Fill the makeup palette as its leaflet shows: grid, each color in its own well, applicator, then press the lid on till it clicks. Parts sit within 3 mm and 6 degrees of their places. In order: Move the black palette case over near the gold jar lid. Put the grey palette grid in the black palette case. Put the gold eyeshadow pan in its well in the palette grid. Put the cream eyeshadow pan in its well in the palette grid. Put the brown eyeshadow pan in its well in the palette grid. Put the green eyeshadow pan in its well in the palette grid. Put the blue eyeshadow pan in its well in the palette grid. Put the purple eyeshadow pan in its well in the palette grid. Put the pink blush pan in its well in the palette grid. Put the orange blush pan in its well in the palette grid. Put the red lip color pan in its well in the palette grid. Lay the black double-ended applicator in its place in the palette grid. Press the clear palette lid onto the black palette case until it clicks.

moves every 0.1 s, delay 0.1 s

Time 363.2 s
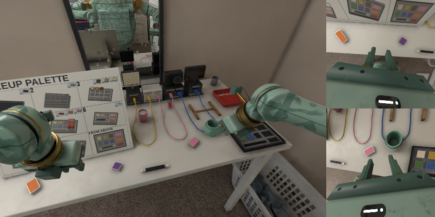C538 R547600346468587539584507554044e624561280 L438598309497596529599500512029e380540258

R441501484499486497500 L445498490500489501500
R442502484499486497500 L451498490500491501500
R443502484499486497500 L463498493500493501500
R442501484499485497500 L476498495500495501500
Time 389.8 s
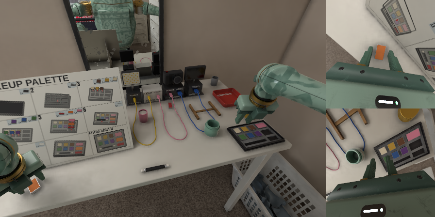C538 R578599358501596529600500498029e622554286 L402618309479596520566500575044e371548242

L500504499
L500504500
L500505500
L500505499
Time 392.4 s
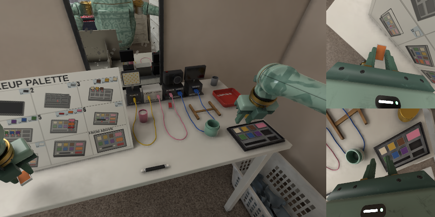C538 R578599358501596529600500498029e622554286 L402604309479596519566500575025e370543241

hold
hold
B499498496
B494493483
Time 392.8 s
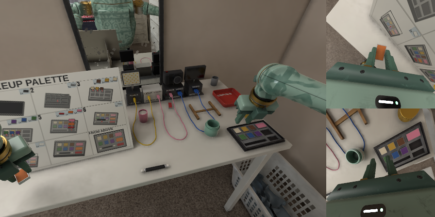C538 R578599358501596529600500498029e622554286 L402603308479596519566500575025e370542241

B488487466
B483482451
B480479441
B478477436
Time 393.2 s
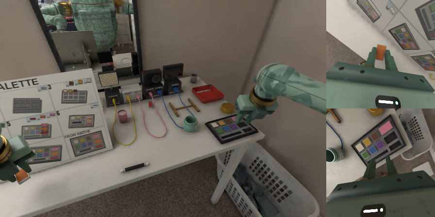C538 R578599358501596529600500498029e618554289 L402603309479596519566500575025e368542238

B479478439
B482480447
B487485461
B493492479
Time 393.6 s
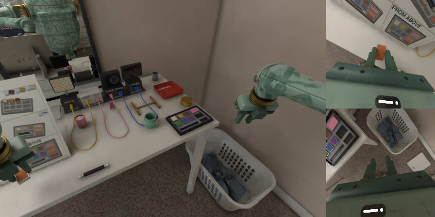C538 R577599359500596529600500498029e619554288 L402603309478596519566501575025e368542239

L498501500 B498497491
B503500493
B507501488
B510501481
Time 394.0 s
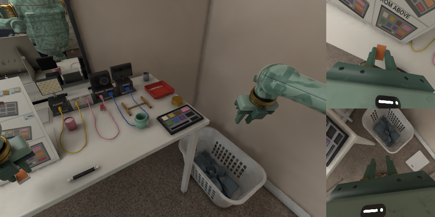C538 R578599359501596529600500498029e622554286 L402603309479596519566500575025e370542240

B513501475
B515502469
B518502464
B520502461
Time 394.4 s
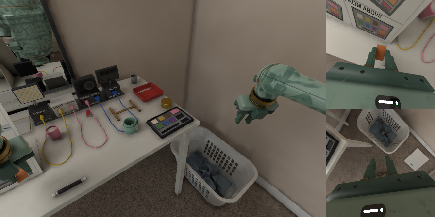C538 R578599358501596529600500498029e621554287 L402603309479596519566500575025e370542238

B522502457
B523502454
B524502453
B524502453
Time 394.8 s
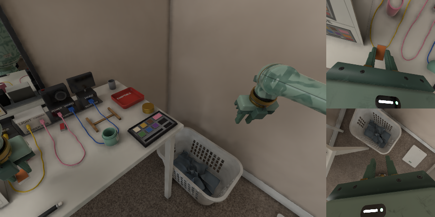C538 R578599358501596529600500498029e621554287 L402603309479596519566500575025e370542237

B524502453
B523502455
B521502457
B519502461
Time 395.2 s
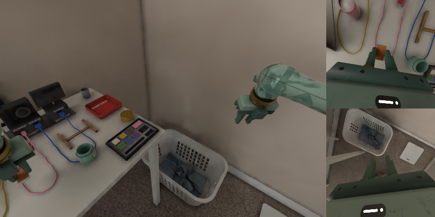C538 R578599358501596529600500498029e621554287 L402603309478596519566500575025e370542238

B518502465
B515501470
B512501476
B509501482
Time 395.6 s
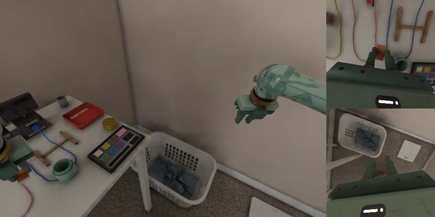C538 R578599358501596529600500498029e621554286 L402603308479596518566501575025e370542239

B506501488
hold
hold
hold
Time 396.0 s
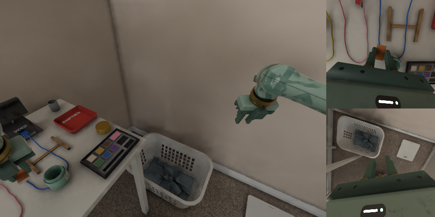C538 R578599358501596529600500498029e622554286 L402603309478596519566500575025e370542241

hold
hold
L505489503499506500500
L512479508499513501500
L524477517498519501500
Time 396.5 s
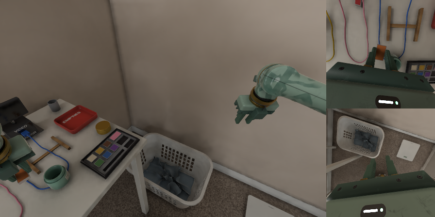C538 R578599358501596529600500498029e622554286 L403602309479596519569501572025e371542241

L535481524497524502500
L544488531497527502500
L549496534498529503500
L552500535498529503500
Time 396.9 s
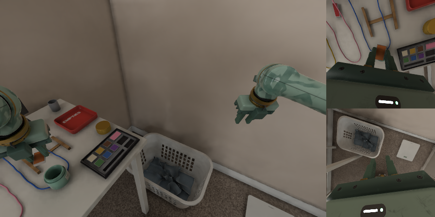C538 R578599358501596529600500498029e622554286 L417594319483596521589505545025e377539253

L552500536498528502500
L552499536498528502500
L551501534499529502500
L547508531499529502500
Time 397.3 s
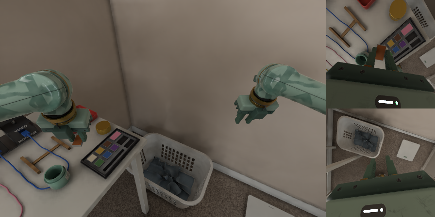C538 R578599358501596529600500498029e622554286 L439594334489597523599510504025e392541271

L541517528499528502500
L533528523499525503500
L525537517500522503500
L515534510501516502500
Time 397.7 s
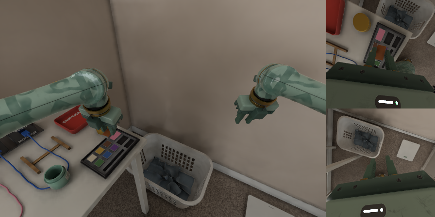C538 R578599358501596529600500498029e622554286 L457601346495597523592513464025e409549281

L507525505501510501500
L502513502501505500500
hold
hold
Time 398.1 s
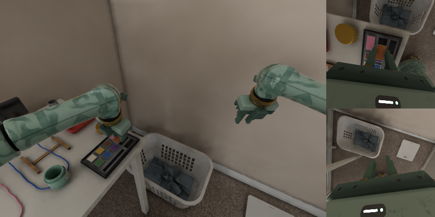C538 R578599358501596529600500498029e622554286 L462612349498597524584515449025e414556282

hold
hold
L500500499
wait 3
L501502504500499500500
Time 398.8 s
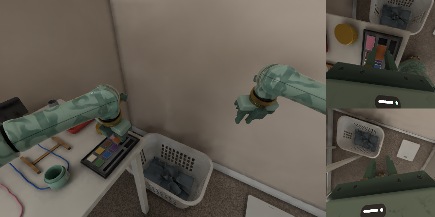C538 R578599358501596529600500498029e622554286 L462612349498597525584515449025e413556282

L503505507
L504507507
L503506506501499501500
L501505503
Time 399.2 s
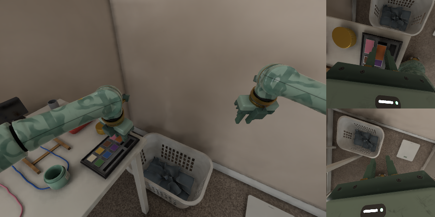C538 R578599358501596529600500498029e622554286 L463615351497597524585515449025e416558283

L500505501
L501503500
L502500500
L503499500
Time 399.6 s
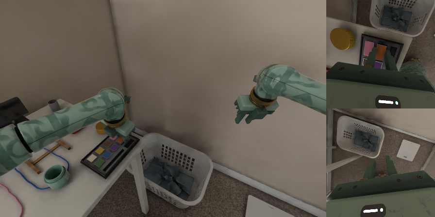C538 R578599358501596529600500498029e622554286 L463616352496597525585516450025e418559283

L503499500
L502500500
L502500500500500499500
L501500500502501497500
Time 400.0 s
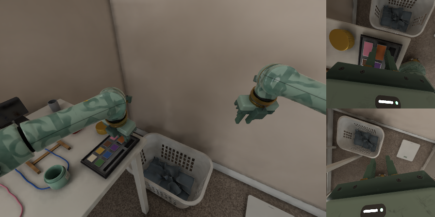C538 R578599358501596529600500498029e622554286 L464616352496597525585516450025e419559284

L500501499503501496500
hold
L499500500501500499515
L500499500500500500504
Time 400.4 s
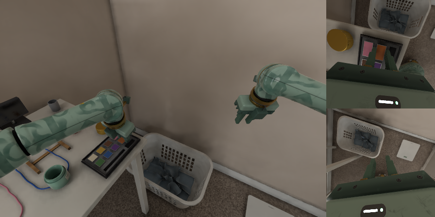C538 R578599358501596529600500498029e622554286 L465617352501596527585514450025e417560282

L500498499
L500495499
L500490500e498491502
L500480500
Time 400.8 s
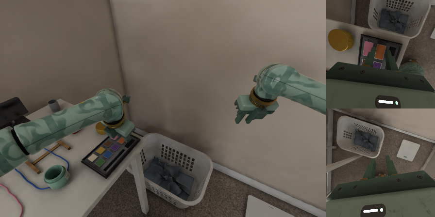C538 R578599358501596529600500498029e622554286 L464616352501596527585514450029e417560282

L500472499
L500467499
L500468499
L500480500
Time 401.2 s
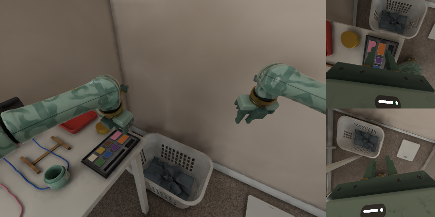C538 R578599358501596529600500498029e622554286 L464604352500596528585514450029e415553283

L500493500
hold
hold
R498496502501506499525 L503495491500498499500
R496492504501513499500 L507489482501496498500
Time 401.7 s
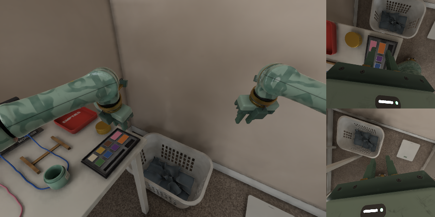C538 R578599358501596529600500498029e622554286 L464600352500596527585514450029e415550284

R493488507502520498500 L511482471501493497500
R492486509503525497500 L514478463500491497500
R491485509503527497500 L516475458500491496500
R491484509503528497500 L518473454499490495500
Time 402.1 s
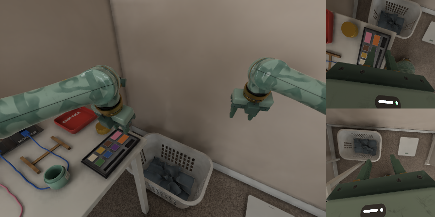C538 R575594361511595530596498470054e617554292 L469594341502596529590511458029e410545282

R491484509503528497500 L518473453499490495500
R491484509503528497500 L518473454499490496500
R490484509502528497500 L516475458499490496500
R490484508503529497500 L514477462499491496500
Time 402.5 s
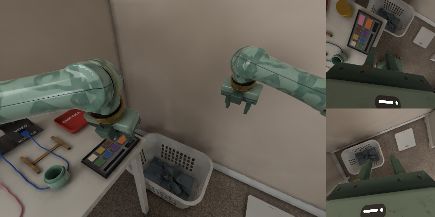C538 R571588365526593526575497434054e608551301 L476582322504596529596505472029e406534280

R490484508503529497500 L511483471499494497500
R490485507503528497500 L508489480499496498500
R490485507503527497500 L504495490
R491485507503526498500
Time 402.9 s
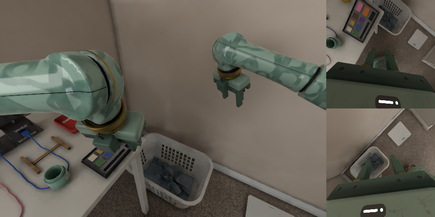C538 R567582369538591515541498409054e596543309 L480575309505596529598501481029e407525279

R493488505502520498500 L500499499
R495492503502513499500
R497496501501507500500
hold
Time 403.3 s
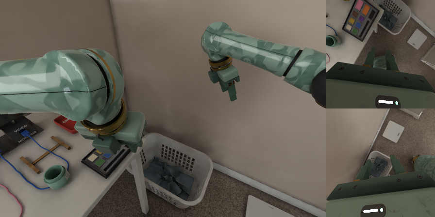C538 R564577371543590505512500401054e586535313 L481575308505596529598500482029e407525279

hold
hold
B500502502
B500507510
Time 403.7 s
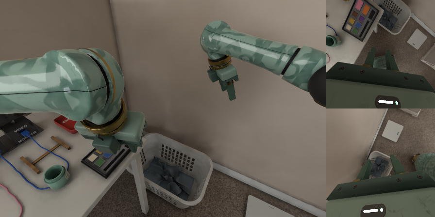C538 R564576371543590504510500400054e585535313 L481575308505596529598500482029e407525279

B500515521
B499523533
B499531543
B498537552
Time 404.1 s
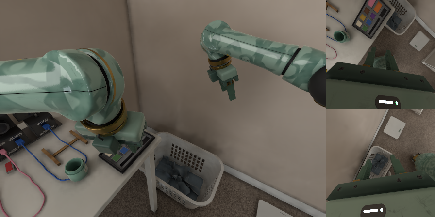C538 R564577371543590504510500400054e589535312 L481575308505596528598500482029e409524281

B498543561
B497548569
B496552573
B496555577
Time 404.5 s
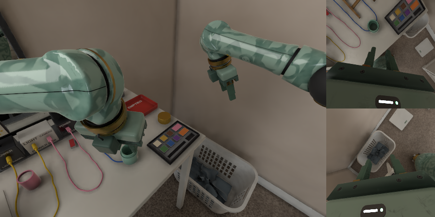C538 R564577371543590504510500400054e591535312 L481575308505596528598500482029e412524282

B496556580
B496556580
B496556578
B497553574
